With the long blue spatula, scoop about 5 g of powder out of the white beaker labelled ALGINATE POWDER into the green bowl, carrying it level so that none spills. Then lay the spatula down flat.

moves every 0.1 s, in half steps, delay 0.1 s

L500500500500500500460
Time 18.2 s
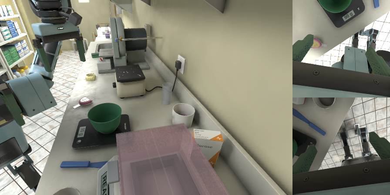C532 R427553296500600500440500420110e371535258 L435546373500600500441500419110e401522435

L502506494500498498460e508504502
L504518486498494496460e520510506
L508536472494490492460e532518508
L510552458492484488468e532518506
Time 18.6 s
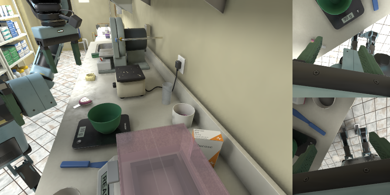C532 R426553296500600500440500420110e371535258 L436549370503600499443501418068e403523436

L514566446490478486500e524508498
L516576436490476482500e528502492
L516580434490476480500e536500484
L518580434490474480500e536494474
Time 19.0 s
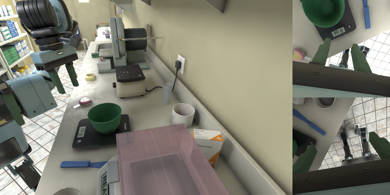C532 R426553297500600500440500420110e371535258 L439564358515599494457501410043e410525435

L520580434490474480500e540490460
L518582434492474478500e550488448
L518582438494474478500e554486434
L518582438494474478500e555484418
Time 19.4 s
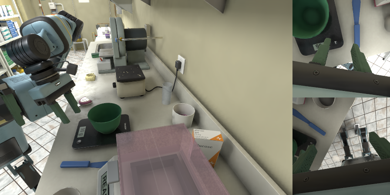C532 R426553297500600500440500420110e371535258 L442582344532594493476501403043e419523426

L518582440496474478500e557486402
L518582444496476478500e561496388
L514578454496480480500e561510394
L510568464498484484500e563528408
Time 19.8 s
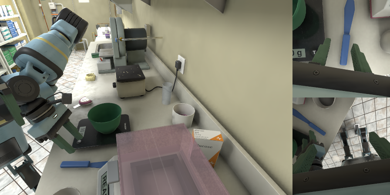C532 R426553296500600500440500420110e371535258 L446598333546589497492501400043e431520405

L508550478498490490500e554536438
L504532488498494496500e536530468
L502516498e520518490
L500506500
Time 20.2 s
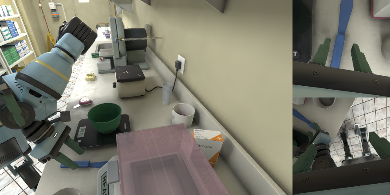C532 R427553296500600500440500420110e371535258 L447610327553585501501500400043e442526391

hold
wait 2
L500504500e506506498
L502510502e514514498
L502518504e520522498
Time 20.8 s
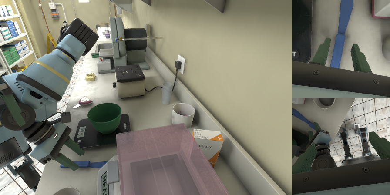C532 R427553296500600500440500420110e371535258 L447610327553585500501500400043e444527390

L502520504e520524496
L502518502e518522496
L500514502e516518496
Le508510498
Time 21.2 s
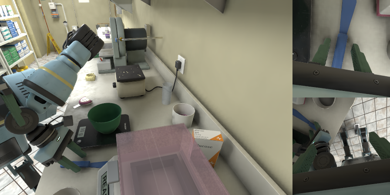C532 R427553296500600500440500420110e371535258 L447614328553585500501500400043e448532390

L500502500
hold
L500498500500500500460
L500500500500500500460
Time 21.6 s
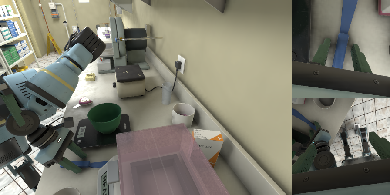C532 R427553296500600500440500420110e371535258 L447615328553585500501500400043e449533390

L500500500500500500463
hold
hold
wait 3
L500494500e504506504
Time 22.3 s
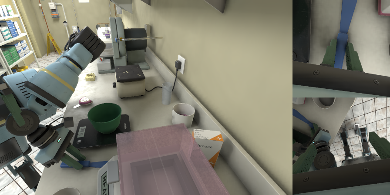C532 R427553297500600500440500420110e371535258 L447615328553585500501500400020e449533390

L502484500e508512514
L510470506498496504500e508518532
L518458512498490508500e504514548
L532450520496484514500
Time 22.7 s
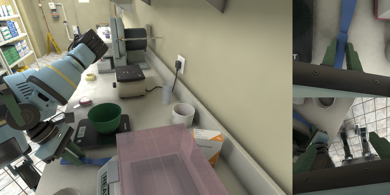C532 R427553296500600500440500420110e371535258 L449610329551586501503499400020e450535393

L542444526492478518500
L550442530490476522500
L554440532490474522500e488514560
L556442532488472522500
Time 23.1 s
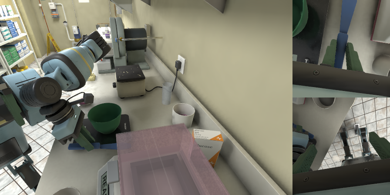C532 R427553297500600500440500420110e371535258 L458598335537593503520495402020e449539408

L558442530486472522500
L560442532486474520500
L562442532484474520500
L564444532482474518500
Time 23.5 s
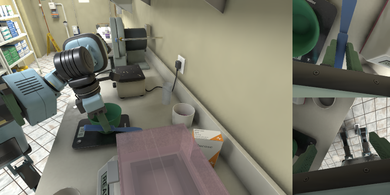C532 R427553297500600500440500420110e371535258 L471585341521598499541490409020e447543417

L566446532482474518500
L568448532480474516500
L570448532478474516500
L572452534478474514500
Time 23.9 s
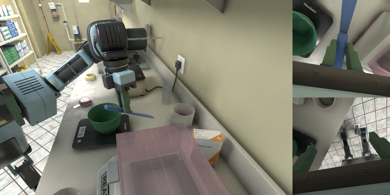C532 R427553296500600500440500420110e371535258 L484575348510599489558485420020e447545420

L576456534478474514500
L582460536476474512500
L584468535474474510500
L586482537474474508500e518512480
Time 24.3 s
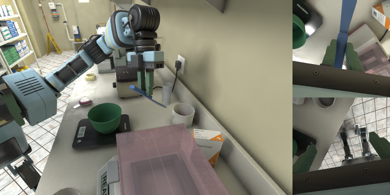C532 R427553296500600500440500420110e371535258 L503564356502595470576479439020e448545418

L586494537474474508500e522518476
L580510534476476506500
L570518528478480504500
L552518520484484502500
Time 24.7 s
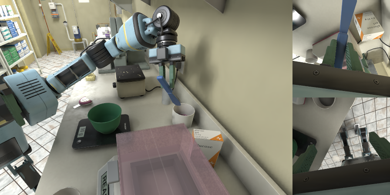C532 R427553296500600500440500420110e371535258 L521564364504588453587474458020e452548413

L532514514490490500500
L514508506494496500500
L504502502
hold
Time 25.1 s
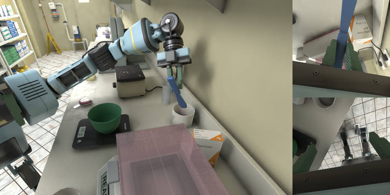C532 R427553297500600500440500420110e371535258 L527566367506585447590472465020e455551411

hold
L502508500
L504518502498500502500
L504532506496498504500
L506542510494498504500
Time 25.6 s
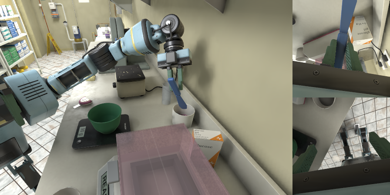C532 R426553296500600500440500420110e371535258 L527568367506585447590472466020e455552411

L508546510494500504500
L508544510494500506500
L508540510492500506500
L508534512490502504500
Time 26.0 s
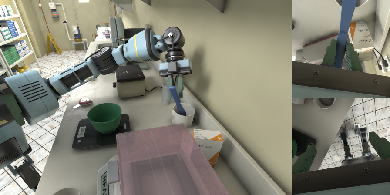C532 R427553297500600500440500420110e371535258 L529577368503583444591474467020e456557415

L508530512492502504500
L508524510494502504500
L508518504502500502500
L506514498512498500500
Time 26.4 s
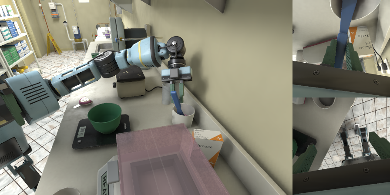C532 R427553297500600500440500420110e371535258 L531585371499579438591475468020e457561415

L506512494520496500500
L506512492524496500500
L506512492524496500500
L504512494524496498500
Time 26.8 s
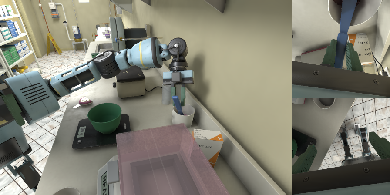C532 R427553297500600500440500420110e371535258 L532587370501586449592480467020e458559411

L504512496522496498500
L504512498520496498500
L504512500520496498500
L502512504518498498500
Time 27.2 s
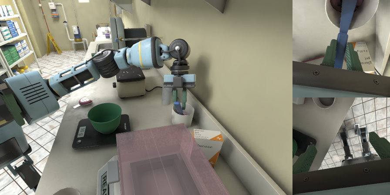C532 R426553297500600500440500420110e371535258 L533590369503593464593484467020e458556407

L502510502518500498500
L502508498518500500500
L500504494522502500500
L498502490524506498500
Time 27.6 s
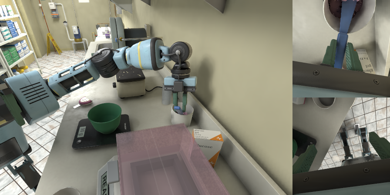C532 R426553297500600500440500420110e371535258 L534592370504597477593488465020e459555404

L496500486526508498500
L496500486526510500500
L494502486526510498500
L492502488526512494500e496492492
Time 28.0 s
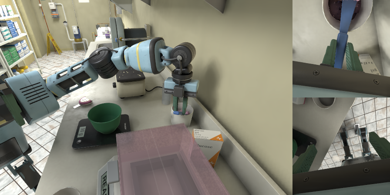C532 R426553297500600500440500420110e371535258 L533592367505600496591494458020e459552396

L488502492524514490500
L486500494522514488500
L486496496518514490500
L488492498514514492500
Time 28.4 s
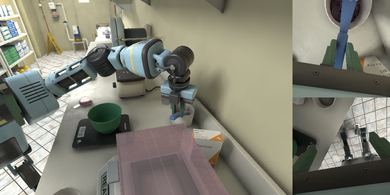C532 R427553297500600500440500420110e371535258 L531592365512598514586497449020e458549396

L490488502512512492500
L490486502510512492500
L486488496510512492500
L484488492510510492500
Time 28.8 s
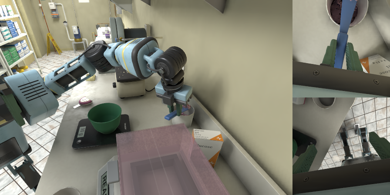C532 R427553296500600500440500420110e371535258 L528590365520596522580497440020e456546399

L484488492512508492500
L484490492512508490500
L486490492512508488500
L486490494512506488500
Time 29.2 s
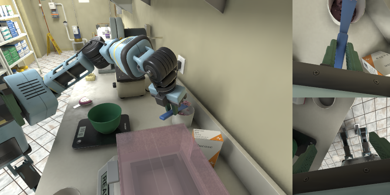C532 R427553296500600500440500420110e371535258 L525588363528592528575497434020e453543401

L488490496512506490500
L490490496512506490500
L492492498510504492500
L494496498506502494500
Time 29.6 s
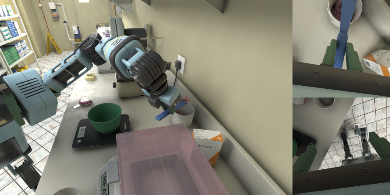C532 R427553297500600500440500420110e371535258 L522585362537586534571497430020e451540402

hold
hold
hold
hold
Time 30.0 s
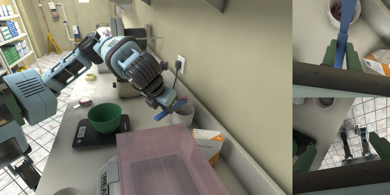C532 R427553297500600500440500420110e371535258 L521585362540584536571497429020e451539402

hold
hold
L492500500
L484500498
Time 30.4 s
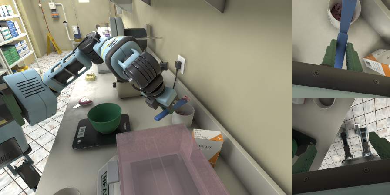C532 R427553297500600500440500420110e371535258 L521585362540584536571497429020e451539402

L472498496
L460500494
L446500490502500500500
L434500490e490494518
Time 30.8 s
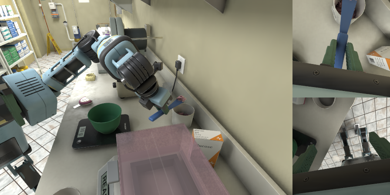C532 R427553296500600500440500420110e371535258 L515585361540584536571496429020e449538405

L426498488
L422498488500500502500
L420500488
L420500486
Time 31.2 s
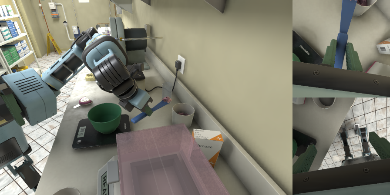C532 R427553297500600500440500420110e371535258 L500585359540584537570497429020e446536409

L420500486
L420498486502500502500
L420498488
L420500488
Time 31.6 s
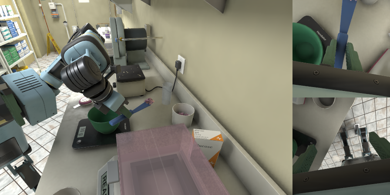C532 R427553297500600500440500420110e371535258 L482585356540584537570498429020e443532410

L420500486e488486492
L422500486
L422500486500500502500
L420500486
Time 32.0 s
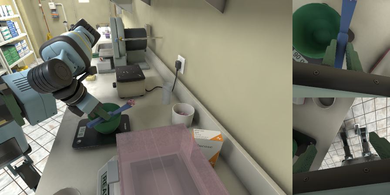C532 R427553296500600500440500420110e371535258 L465585353540584537570498429020e439528409

L426498488498500504500
L436496488496500508500
L448492490490500512500
L460490492486500516500
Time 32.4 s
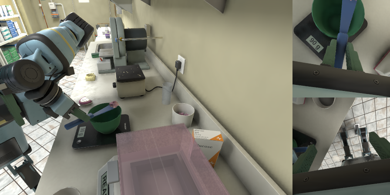C532 R426553296500600500440500420110e371535258 L448584350538585536570499429020e435523406

L476486498482500520500
L488484500478500522500
L498482502474500524500
L504482504474500526500
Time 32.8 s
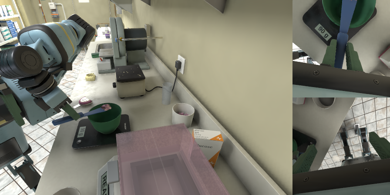C532 R426553296500600500440500420110e371535258 L442581349525594524570499429020e435526413

L508482508474500528500
L510482510474500528500
L512480512474500526500
L514480514474500526500
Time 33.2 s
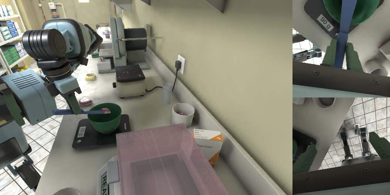C532 R427553296500600500440500420110e371535258 L444577351505600504571500429020e438537424

L514482516474500524500
L516484516478500522500
L514486514482500520500
L512490510486500516500
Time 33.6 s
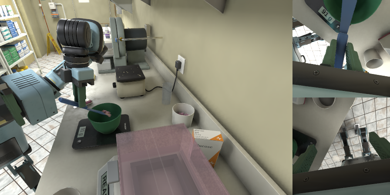C532 R427553297500600500440500420110e371535258 L447573354486598485571499429020e440547432

L508494508490500510500
L504496506492500506500
L502498502496500504500
hold
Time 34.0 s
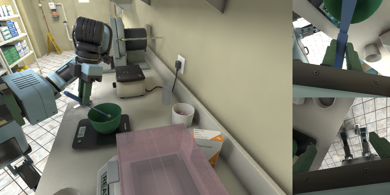C532 R427553296500600500440500420110e371535258 L449571356477595476571499429020e440552435

hold
hold
hold
hold
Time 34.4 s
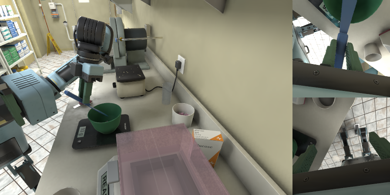C532 R427553296500600500440500420110e371535258 L449571356477594476571500429020e440553435

L504488502
L512474502498500498500
L524456504498498496500
L536442508498498494500
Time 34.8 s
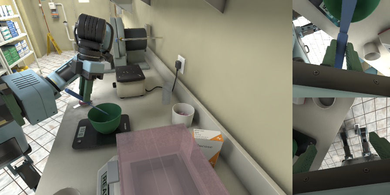C532 R427553296500600500440500420110e371535258 L450569356477594476571499430020e440551435

L552436510496498492500e502474480
L566438512496496492500
L578454516496496492500
L586470515496496490500
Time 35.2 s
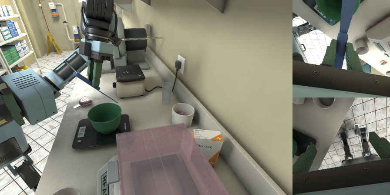C532 R426553297500600500440500420110e371534258 L461555358482595473572494431020e440545430

L594492517496496490500
L596508517496496492500
L596524517496496492500
L596534517496496490500
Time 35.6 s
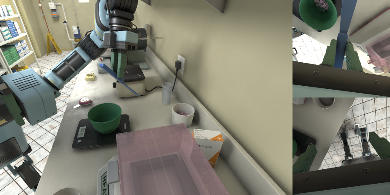C532 R426553296500600500440500420110e371535258 L481552362489595469574487434020e442543425

L594542517496496490500
L592546517496496490500
L592548517496496490500
L592546517496496492500
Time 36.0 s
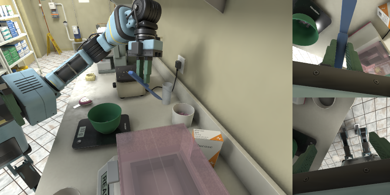C532 R427553297500600500440500420110e371535258 L501561366496594466574481436020e446545422

L584540515496496492500
L572532514496496492500
L552522510498498494500
L534514506500498496500
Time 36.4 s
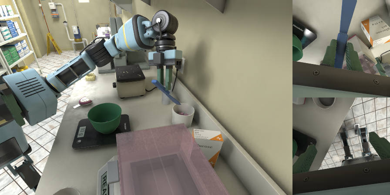C532 R427553296500600500440500420110e371535258 L517568369501593464575475438020e451548415

L518506502
L506502500
hold
hold
